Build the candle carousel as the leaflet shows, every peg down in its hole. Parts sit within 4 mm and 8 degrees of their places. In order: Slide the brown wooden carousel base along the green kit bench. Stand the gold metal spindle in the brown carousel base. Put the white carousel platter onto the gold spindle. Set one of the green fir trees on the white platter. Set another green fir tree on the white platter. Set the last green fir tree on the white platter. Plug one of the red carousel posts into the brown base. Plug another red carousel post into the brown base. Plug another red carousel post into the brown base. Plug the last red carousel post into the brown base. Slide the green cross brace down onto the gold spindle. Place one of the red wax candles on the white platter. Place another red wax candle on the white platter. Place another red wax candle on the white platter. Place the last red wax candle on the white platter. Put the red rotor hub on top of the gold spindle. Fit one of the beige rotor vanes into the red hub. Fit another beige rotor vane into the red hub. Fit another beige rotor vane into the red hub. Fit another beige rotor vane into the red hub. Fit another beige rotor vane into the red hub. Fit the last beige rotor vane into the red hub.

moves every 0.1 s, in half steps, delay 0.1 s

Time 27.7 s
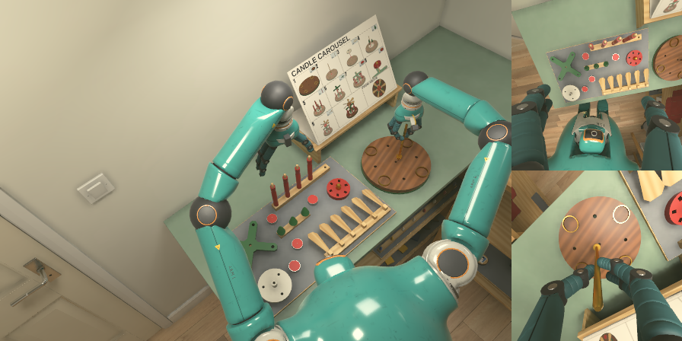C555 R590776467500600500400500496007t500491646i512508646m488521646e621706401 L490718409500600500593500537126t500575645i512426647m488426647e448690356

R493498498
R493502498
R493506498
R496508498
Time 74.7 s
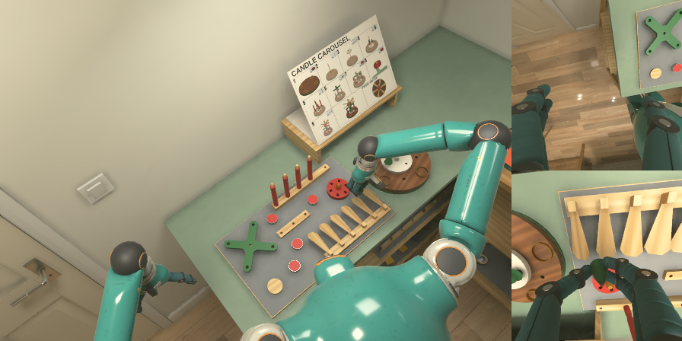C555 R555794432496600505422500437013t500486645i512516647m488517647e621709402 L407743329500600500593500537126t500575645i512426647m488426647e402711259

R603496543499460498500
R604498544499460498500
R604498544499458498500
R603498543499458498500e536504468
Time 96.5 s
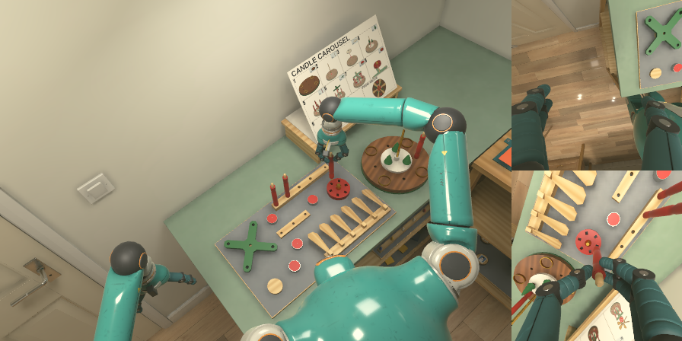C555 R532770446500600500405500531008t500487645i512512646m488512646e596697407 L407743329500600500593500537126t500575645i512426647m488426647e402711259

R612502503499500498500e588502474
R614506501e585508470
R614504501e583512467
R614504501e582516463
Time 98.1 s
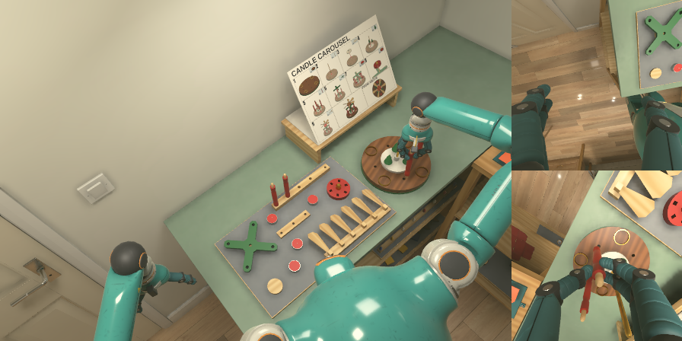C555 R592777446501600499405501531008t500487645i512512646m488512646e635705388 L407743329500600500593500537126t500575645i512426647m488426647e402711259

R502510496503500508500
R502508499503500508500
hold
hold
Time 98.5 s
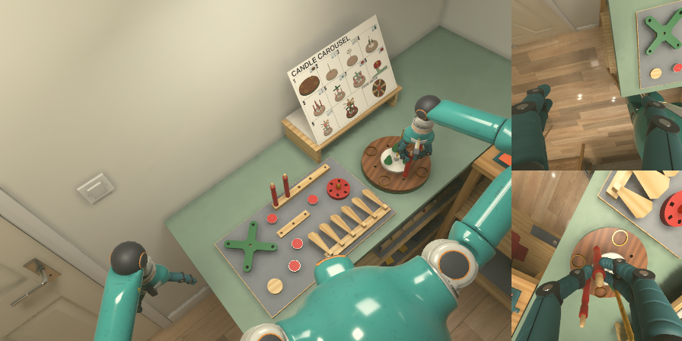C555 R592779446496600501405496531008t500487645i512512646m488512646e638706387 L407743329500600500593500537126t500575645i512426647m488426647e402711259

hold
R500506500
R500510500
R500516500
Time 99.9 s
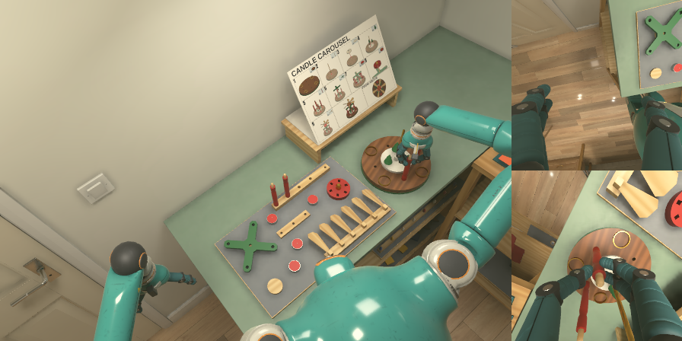C555 R592784446496600501405496531010t500486646i512512646m488512647e637708388 L407743329500600500593500537126t500575645i512426647m488426647e402711259

Rt500499499i500502500m500502500
Rt500498499i500504500m500503500
Rt500496499i500504500m500504500
R500494500t500495500i500505500m500505500
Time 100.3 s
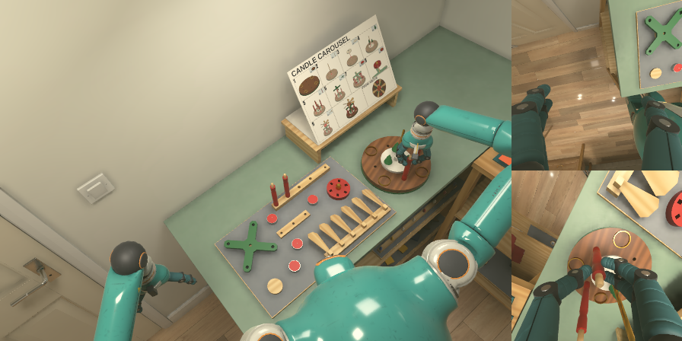C555 R592785446496600501405496531015t500483645i512515647m488515647e637708388 L407743329500600500593500537126t500575645i512426647m488426647e402711259

R500474500
R497450500e500488493
R489432498e495480494
R473428498
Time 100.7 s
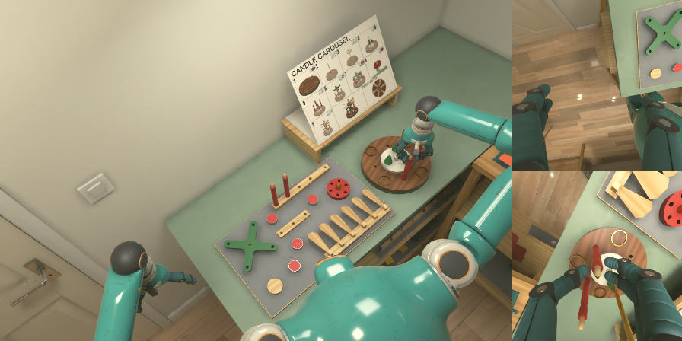C555 R591775446496600501405495531022t500480645i512519647m488519647e637705386 L407743329500600500593500537126t500575645i512426647m488426647e402711259

R442448496499504498500
R412474494499506498500
R397492490499506498500
R394498490500506497500e436472538
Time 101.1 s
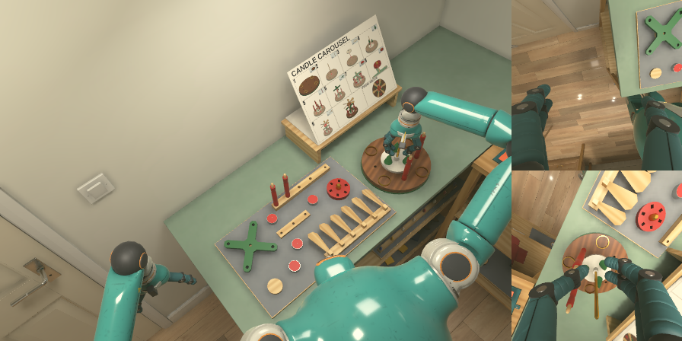C555 R575768444497600501406497534022t500480645i512519647m488519647e629701392 L407743329500600500593500537126t500575645i512426647m488426647e402711259

R394498490e428470537
R393496491500504500500
R394498490500506500500
R396498491500506500500
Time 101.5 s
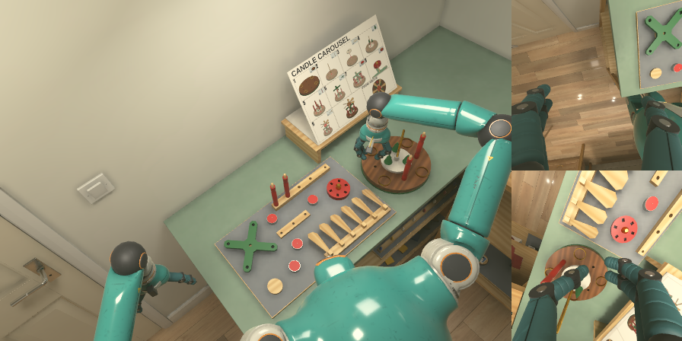C555 R552767442498600501407498537022t500480645i512519647m488519647e612696400 L407743329500600500593500537126t500575645i512426647m488426647e402710259

R396498491500504500500
R394498490500504500500e410488523
R394498490500506500500e408488517
R393496491500506500500e405494514
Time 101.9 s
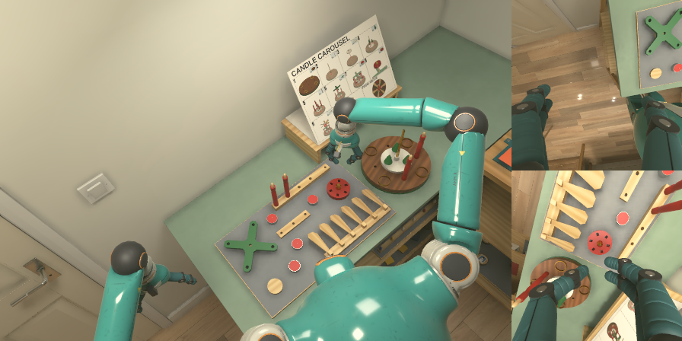C555 R529766440499600501409498541022t500480645i512519647m488519647e593693405 L407743329500600500593500537126t500575645i512426647m488426647e402710259

R394498490500504500500e404504513
R396496491500504500500e404506505
R396496491500506500500e403510501
R396502491500506500500e400518498
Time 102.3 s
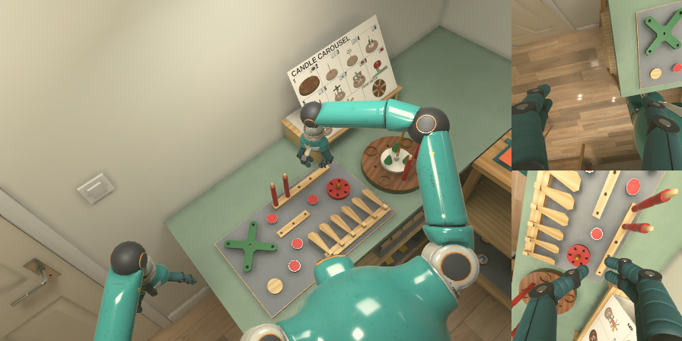C555 R506765438500600500410500544022t500480645i512519647m488519647e572695407 L407743329500600500593500537126t500575645i512426647m488426647e402710259

R397500490500504500500e401520492
R404500493500504500500e406522486
R435518494500504500500
R468526497
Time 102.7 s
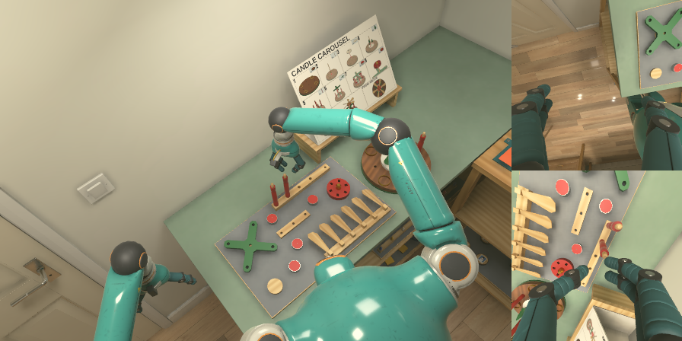C555 R487767437500600499412500547022t500480645i512519647m488519647e553700405 L407743329500600500593500537126t500575645i512426647m488426647e402711259

R492520499
hold
R501500502
hold
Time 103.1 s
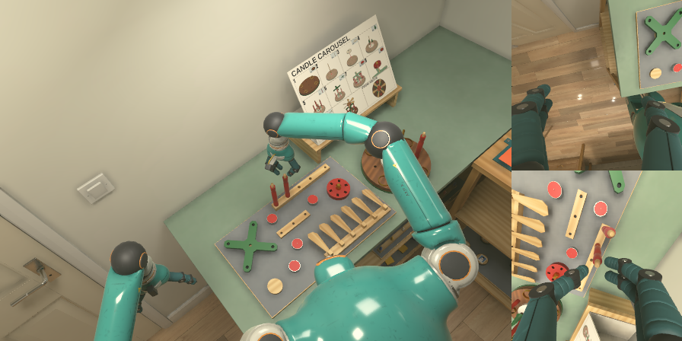C555 R486769437500600500412500547022t500480645i512519647m488519647e552701405 L407743329500600500593500537126t500575645i512426647m488426647e402711259

R501502502
R501514502
R503530500
R503542500
R501544502
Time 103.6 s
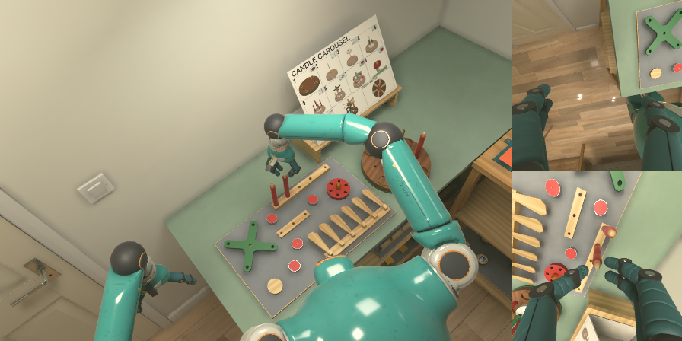C555 R486774437500600500412500547022t500480645i512519647m488519647e552704406 L407743329500600500593500537126t500575645i512426647m488426647e402711259

R500538500
R499530498
R500516497e496502498
R500506500
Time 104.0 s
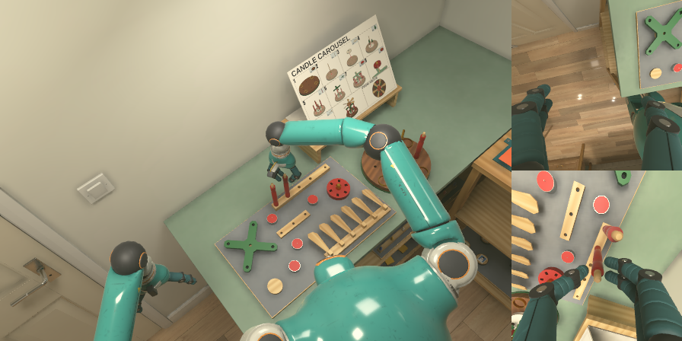C555 R486781437500600500412500547022t500480645i512519647m488519647e552707407 L407743329500600500593500537126t500575645i512426647m488426647e402711259

hold
hold
hold
hold
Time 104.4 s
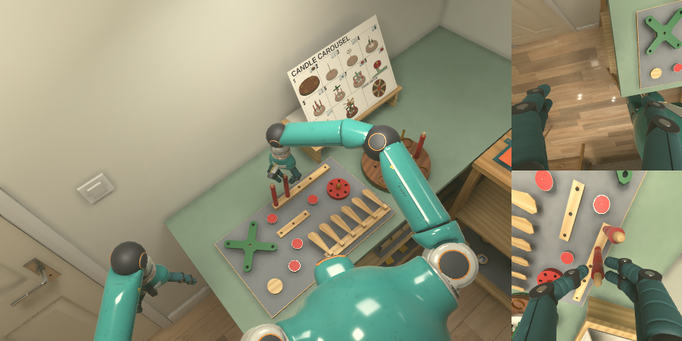C555 R486782437500600500412500547022t500480645i512519647m488519647e552707407 L407743329500600500593500537126t500575645i512426647m488426647e402710259

hold
R500498500
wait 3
Rt500506501i500496501m500495501
hold
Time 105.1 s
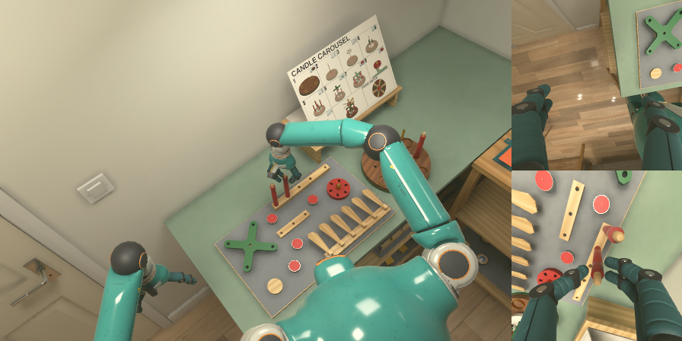C555 R486781437500600500412500547021t500481645i512518647m488518647e552706407 L407743329500600500593500537126t500575645i512426647m488426647e402710259

Rt500507500i500495500m500495500
Ri500495499m500495499
Ri500496499
Rt500503499i500495499m500494498
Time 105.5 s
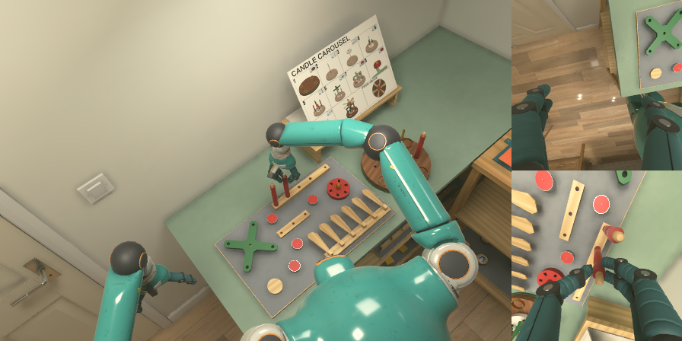C555 R486781437500600500412500547011t500486646i512514647m488514647e552706407 L407743329500600500593500537126t500575645i512426647m488426647e402710259

Rt500504499i500494499m500492498
Rt500506499i500493499
Rt500507498i500493498m500492497
Rt500509497
Rt500510496m500493497
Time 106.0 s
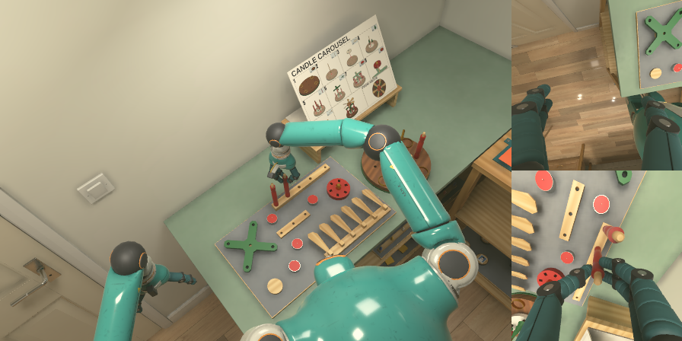C555 R486781437500600500412500547008t500487646i512511647m488512647e552706407 L407743329500600500593500537126t500575645i512426647m488426647e402710259

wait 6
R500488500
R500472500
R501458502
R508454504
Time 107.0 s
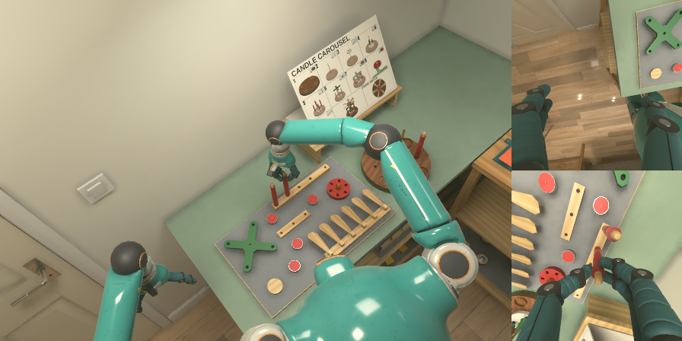C555 R486776437500600500412500547008t500487646i512511647m488512647e552704406 L407743329500600500593500537126t500575645i512426647m488426647e402710259

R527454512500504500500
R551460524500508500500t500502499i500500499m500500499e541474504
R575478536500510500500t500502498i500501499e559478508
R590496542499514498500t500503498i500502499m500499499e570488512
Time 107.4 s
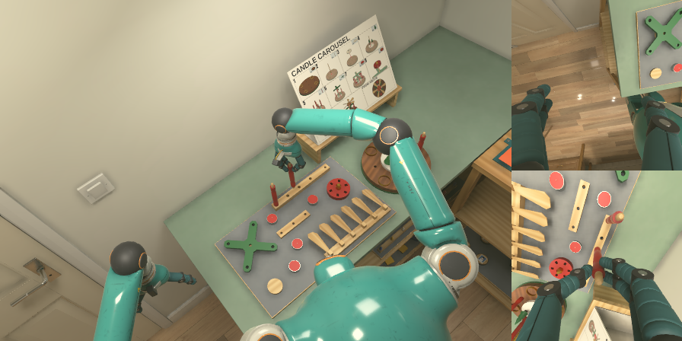C555 R496768442499600500414499551009t500486646i512513647m488513647e561699407 L407743329500600500593500537126t500575645i512426647m488426647e402710259

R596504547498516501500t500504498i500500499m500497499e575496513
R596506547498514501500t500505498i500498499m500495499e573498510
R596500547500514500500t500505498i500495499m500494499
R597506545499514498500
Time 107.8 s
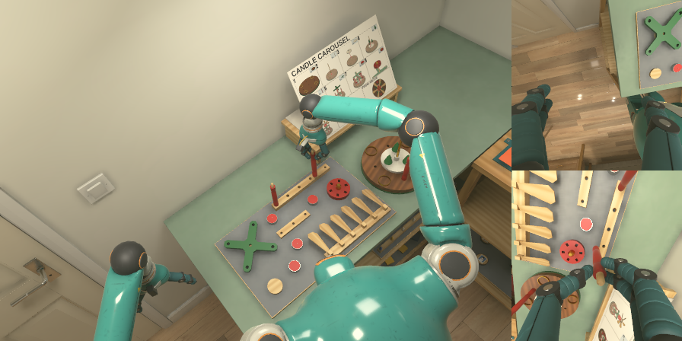C555 R517769452499600499420499561009t500487645i512513647m488513647e577699409 L407743329500600500593500537126t500575645i512426647m488426647e402710259

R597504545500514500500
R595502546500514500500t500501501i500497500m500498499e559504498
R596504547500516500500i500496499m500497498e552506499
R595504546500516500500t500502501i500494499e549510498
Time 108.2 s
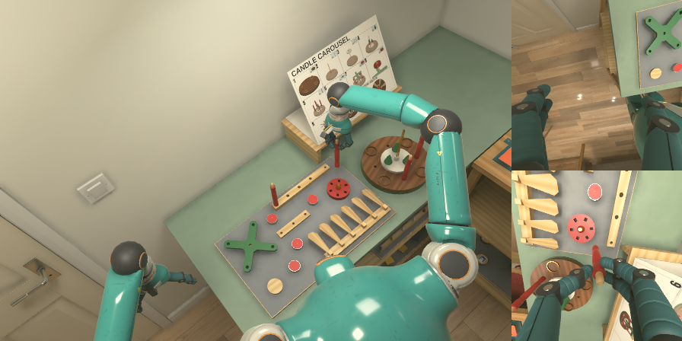C555 R538770461498600499428499569010t500486646i512512647m488512647e590700409 L407743329500600500593500537126t500575645i512426647m488426647e402711259

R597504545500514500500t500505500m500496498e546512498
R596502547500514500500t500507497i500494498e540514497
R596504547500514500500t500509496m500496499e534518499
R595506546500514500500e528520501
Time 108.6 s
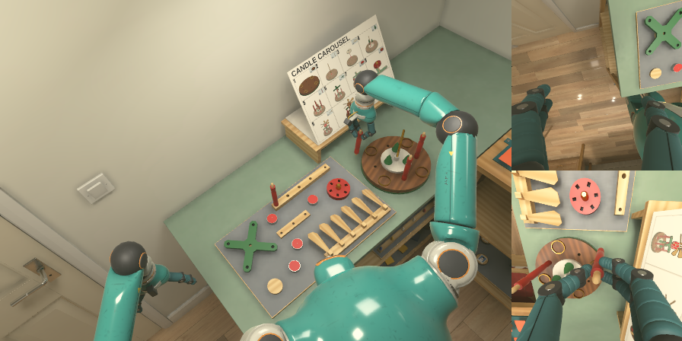C555 R559771471498600499436499576008t500486647i512511647m488512646e599704409 L407743329500600500593500537126t500575645i512426647m488426647e402711259

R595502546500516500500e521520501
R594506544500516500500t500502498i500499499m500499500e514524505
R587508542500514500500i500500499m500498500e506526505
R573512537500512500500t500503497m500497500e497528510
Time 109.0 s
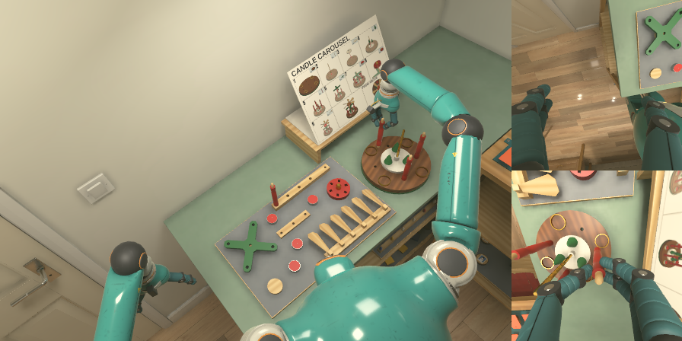C555 R579772481497600499445499583010t500486646i512513647m488513647e602709410 L407743329500600500593500537126t500575645i512426647m488426647e402710259

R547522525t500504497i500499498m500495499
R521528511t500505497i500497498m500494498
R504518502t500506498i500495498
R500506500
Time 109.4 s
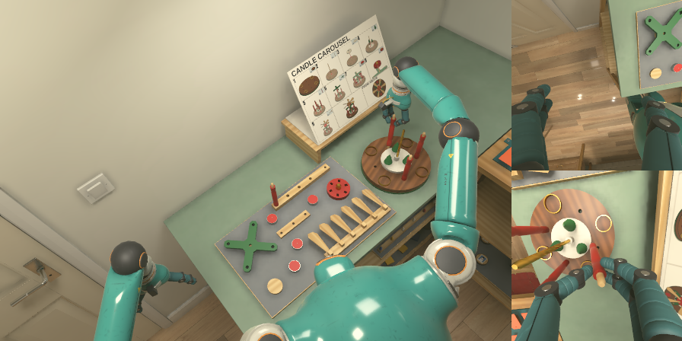C555 R585777484497600499447499585009t500487644i512513646m488512647e602713412 L407743329500600500593500537126t500575645i512426647m488426647e402711259

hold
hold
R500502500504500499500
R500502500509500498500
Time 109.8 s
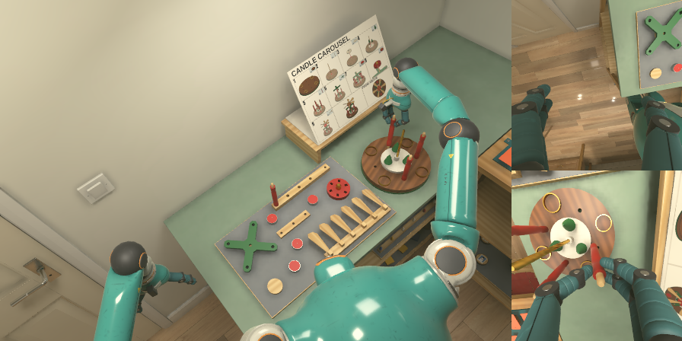C555 R585777484498600501447498585009t500487645i512513646m488512647e602713411 L407743329500600500593500537126t500575645i512426647m488426647e402711259

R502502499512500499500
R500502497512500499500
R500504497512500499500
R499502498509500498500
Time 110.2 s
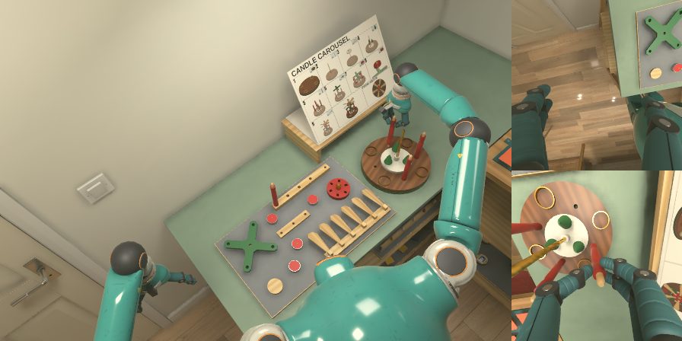C555 R585778484499600509447492584009t500487645i512513646m488512647e608710408 L407743329500600500593500537126t500575645i512426647m488426647e402711259

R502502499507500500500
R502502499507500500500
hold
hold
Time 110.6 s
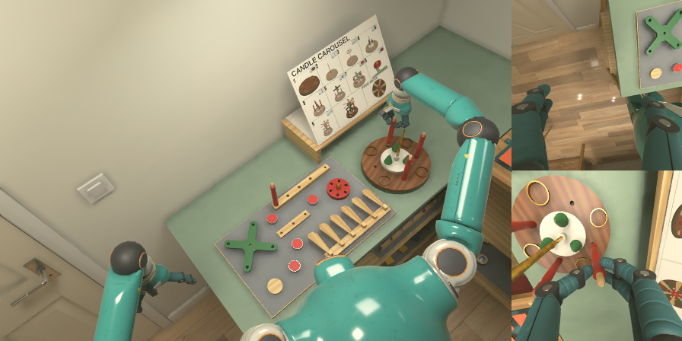C555 R586778484499599514447488584009t500487645i512513646m488512647e611708407 L407743329500600500593500537126t500575645i512426647m488426647e402711259

hold
R498506501499500498500
R498512501
R498516501497500500500
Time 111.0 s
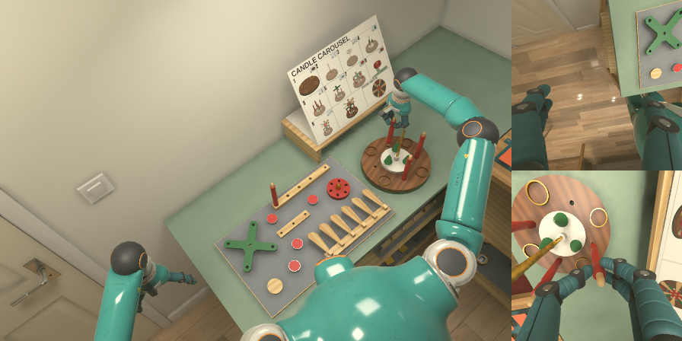C555 R585779484500599513447489584009t500487645i512513646m488512647e610709407 L407743329500600500593500537126t500575645i512426647m488426647e402711259

R500516500
R500520500t500501501i500498501m500499499
R500520500t500502502i500497501
R500514500t500503501i500496500m500499498
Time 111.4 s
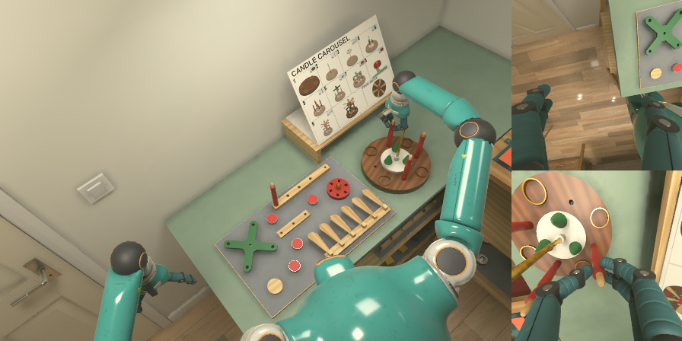C555 R585783484500599512447490584010t500486646i512513647m488512647e609711408 L407743329500600500593500537126t500575645i512426647m488426647e402711259

Rt500505500i500495499m500498498
Rt500506498i500494498m500497498
Rt500507497i500493497m500496499
Rt500506497i500495498
Rt500502500i500499500m500499500
Rt500499501i500501501m500501500
Rt500497500i500502500m500503500
R500500500t500496500i500503500m500504500
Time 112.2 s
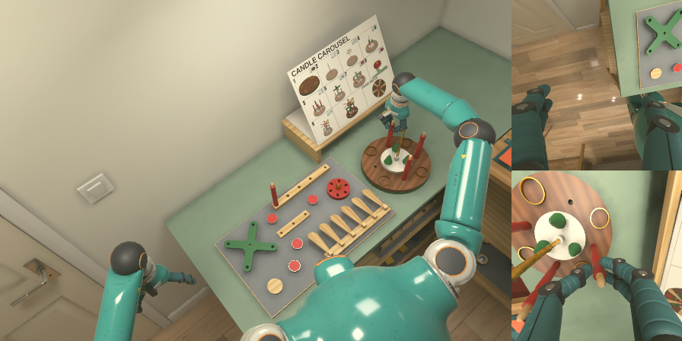C555 R585784484500599512447489584011t500485648i512513648m488513646e610711408 L407743329500600500593500537126t500575645i512426647m488426647e402711259

Rt500496500i500505500m500505500
R500494500t500493499i500507499m500507500
R500474500t500496499i500505499m500504500
R500450500i500502499m500501500e497476492
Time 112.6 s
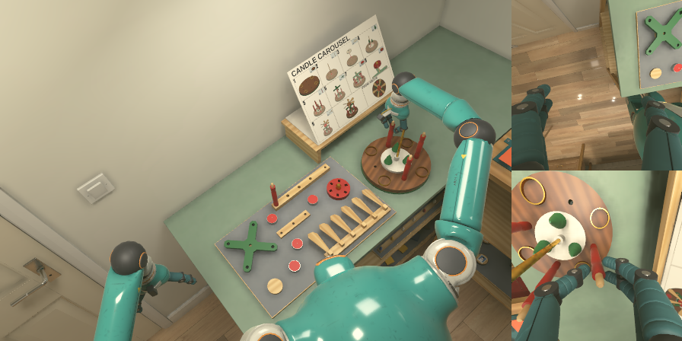C555 R585783484500599512447490584023t500479647i512518647m488520646e610710408 L407743329500600500593500537126t500575645i512426647m488426647e402711259

R488430494t500500499e494466489
R472428486t500501499e492464489
R444450472499500498500
R419480459
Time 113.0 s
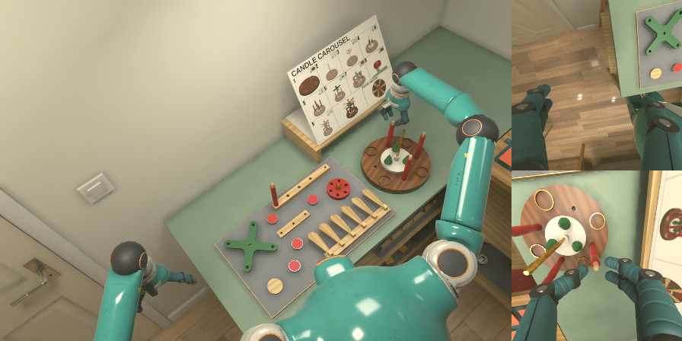C555 R581769482500599513447489584024t500479646i512520647m488520646e608703406 L407743329500600500593500537126t500575645i512426647m488426647e402711259

R404496453497500500500
R403500451496500501500e468480501
R403502451e462480503
R404502450497500500500e460482503
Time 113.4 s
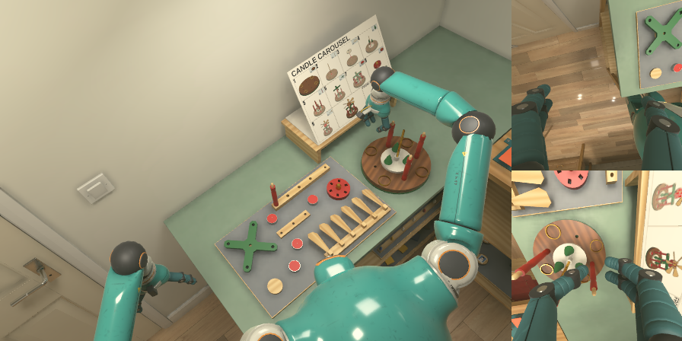C555 R561768472500599510447492584023t500479645i512520647m488520646e602699406 L407743329500600500593500537126t500575645i512426647m488426647e402710259

R404506450496502501500e455488507
R404498453497500502500e451486505
R403504451496500501500e445492507
R403502451e442490504
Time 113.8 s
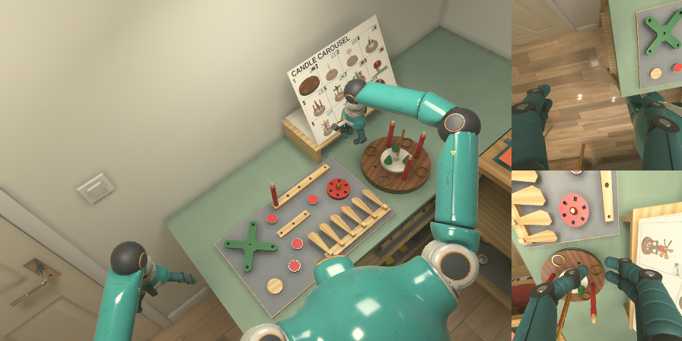C555 R540768461500600508447494585023t500479645i512520647m488520646e591696407 L407743329500600500593500537126t500575645i512426647m488426647e402710259

R404502450497500500500e438494504
R405502451497500500500e436496501
R404502453496500501500e432498499
R404502453e429500496
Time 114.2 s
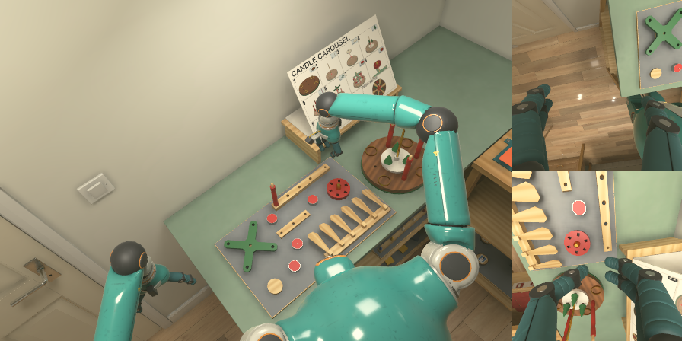C555 R519769451501600505447496585023t500479645i512520647m488520646e577695407 L407743329500600500593500537126t500575645i512426647m488426647e402710259

R404504453496500501500e426506496
R403500451e424504490
R405504451497500500500e423510488
R404500453498500501500e422512484
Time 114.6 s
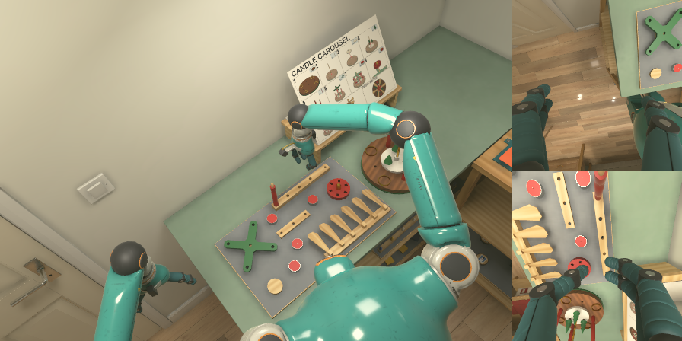C555 R498769440500600503447498585023t500479645i512520647m488520646e561696405 L407743329500600500593500537126t500575645i512426647m488426647e402711259

R407502453497500502500e423516481
R411502455e423518478
R431504465497500500500e437518480
R453502475
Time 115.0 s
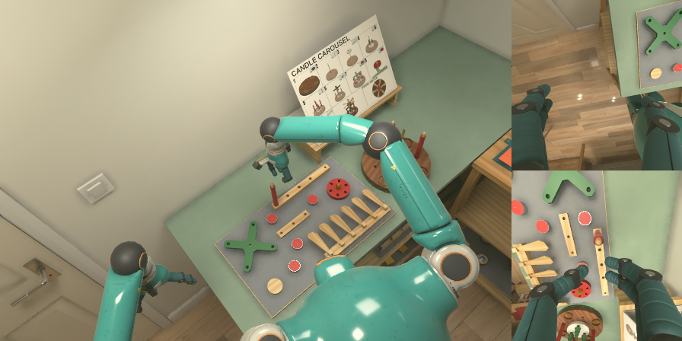C555 R479769430500600501447499585023t500479645i512520647m488520646e545700401 L407743329500600500593500537126t500575645i512426647m488426647e402711259

R477500490
R493498498
hold
hold
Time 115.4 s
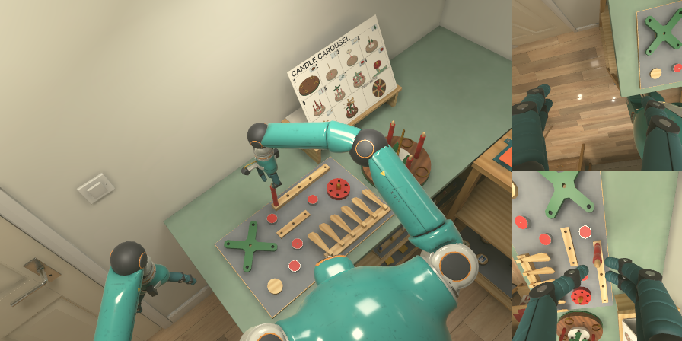C555 R474769428500600500447500585023t500479645i512520647m488520646e542701400 L407743329500600500593500537126t500575645i512426647m488426647e402711259

R503516500
R503532500
R503542500
R501542502
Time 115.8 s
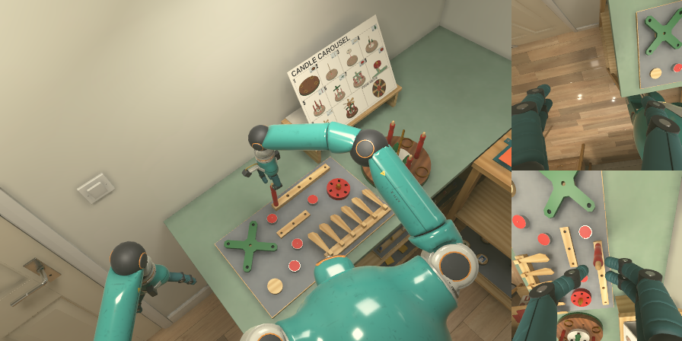C555 R475774428500600500447500585023t500479645i512520647m488520646e542703401 L407743329500600500593500537126t500575645i512426647m488426647e402711259

R500540500
R500530500
R500516500
R500506500
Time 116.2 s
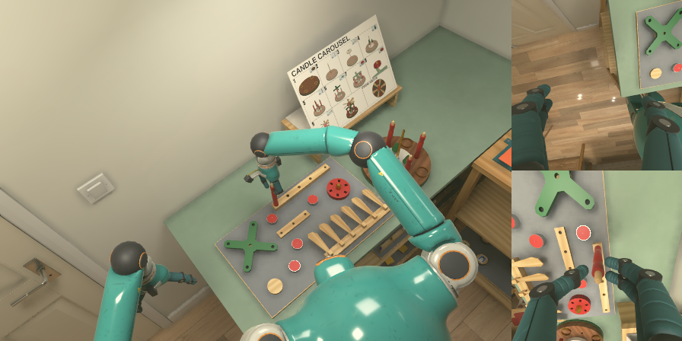C555 R475781428500600500447500585023t500479645i512520647m488520646e542706402 L407743329500600500593500537126t500575645i512426647m488426647e402711259

hold
hold
Rt500506501i500495501m500496501
hold
Rt500507500i500495500m500495501
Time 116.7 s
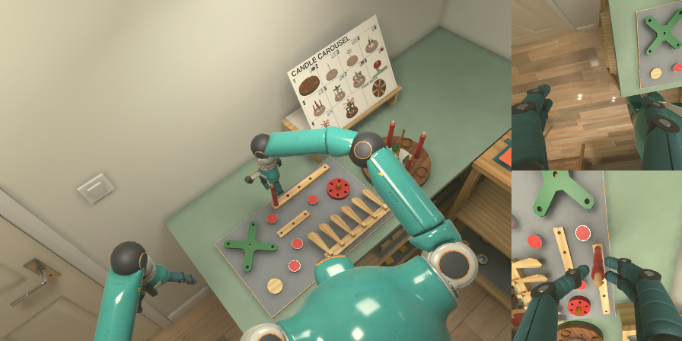C555 R475781428500600500447500585017t500483646i512517648m488517647e542707402 L407743329500600500593500537126t500575645i512426647m488426647e402711259

Ri500495499m500494499
Ri500496499m500495499
Rt500502499m500494498
Rt500504498i500495499m500493498
